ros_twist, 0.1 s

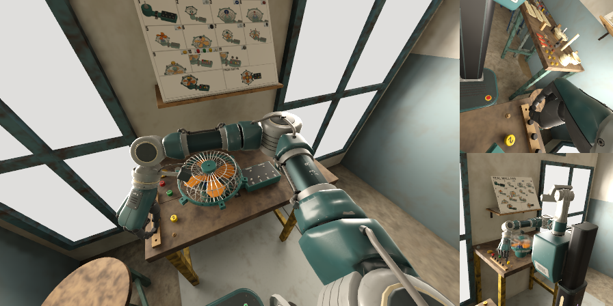R 314 109 74, 1 1 -100, -74 67 0, 1, tips 15 36 124, 16 59 125, 7 44 64, -10 41 57, -22 41 52. Base. Head -21 43. Camera 70 -31 502, 71 -26 -66, -36 -93 -2

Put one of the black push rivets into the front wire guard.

twist: {linear: {x: 0.045, y: -0.108, z: 0.124}, angular: {x: 0.01, y: -0.04, z: 1.42}}
gripper: {position: 0.001}
thumb: {thumb_x: 0.000, thumb_y: 0.000, thumb_z: 0.000}
index: {index_x: 0.000, index_y: 0.000, index_z: 0.000}
middle: {middle_x: 0.000, middle_y: 0.011, middle_z: -0.007}
ring: {ring_x: 0.000, ring_y: 0.000, ring_z: 0.000}
little: {little_x: 0.000, little_y: 0.000, little_z: 0.000}
cmd_vel: {linear: {x: 0.000, y: 0.000}, angular: {z: 0.00}}
head: {pan: 0.00, tilt: 0.00}
